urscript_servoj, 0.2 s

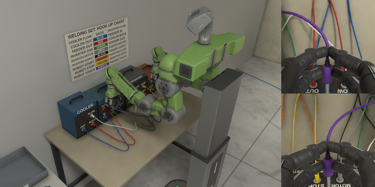R joints 3 -13 85 45 111 158 18, 501 -224 263, 0 -1 -100, 0 100 -1, 0, tips 19 -5 144, 18 4 142, -18 12 145, -18 -13 146. L joints 3 -13 83 46 70 -159 -24, 503 224 262, 0 0 -100, 0 100 0, 0, tips 19 5 147, 18 -7 147, -18 -13 145, -18 12 145. Torso joints 848. Base. Camera -552 1112 1227, 57 -62 -53, -74 -68 1
servoj([0.0610, -0.2340, 1.4775, 0.7922, 1.9382, 2.7530, 0.3096]) # right
rq_move(255) # right
set_thumb([0.019, -0.005, 0.144]) # right
set_index([0.018, 0.004, 0.142]) # right
set_middle([-0.018, 0.012, 0.145]) # right
set_ring([-0.018, -0.013, 0.146]) # right
servoj([0.0596, -0.2184, 1.4517, 0.8072, 1.2133, -2.7745, -0.4160]) # left
rq_move(255) # left
set_thumb([0.019, 0.005, 0.147]) # left
set_index([0.018, -0.007, 0.147]) # left
set_middle([-0.018, -0.013, 0.145]) # left
set_ring([-0.018, 0.012, 0.145]) # left
set_torso([0.848])
set_base([0.000, 0.000, 0.0000])

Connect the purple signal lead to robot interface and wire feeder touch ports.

servoj([0.0618, -0.2262, 1.4709, 0.7889, 1.9403, 2.7510, 0.3104]) # right
set_thumb([0.018, 0.015, 0.131]) # right
set_index([0.018, -0.024, 0.124]) # right
set_middle([-0.018, -0.026, 0.121]) # right
set_ring([-0.018, 0.026, 0.121]) # right
servoj([0.0584, -0.2106, 1.4459, 0.8033, 1.2116, -2.7731, -0.4166]) # left
set_thumb([0.018, -0.024, 0.127]) # left
set_index([0.018, 0.033, 0.118]) # left
set_middle([-0.018, 0.024, 0.122]) # left
set_ring([-0.018, -0.025, 0.122]) # left
set_base([0.006, -0.002, -0.0005])
